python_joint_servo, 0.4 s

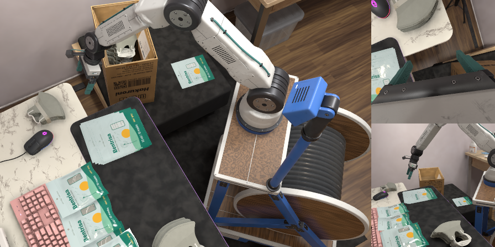R joints 3 41 96 37 28 109, 943 3 470, 33 27 -90, 61 -79 -2, 110. Camera 366 784 1848, 8 -45 -89, -97 -26 4
arm.servo_j([0.044, 0.717, 1.682, 0.648, 0.494, 1.906])
arm.gripper.move(0.110)

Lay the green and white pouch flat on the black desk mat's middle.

arm.servo_j([0.169, 0.635, 1.881, 0.786, 0.413, 1.758])
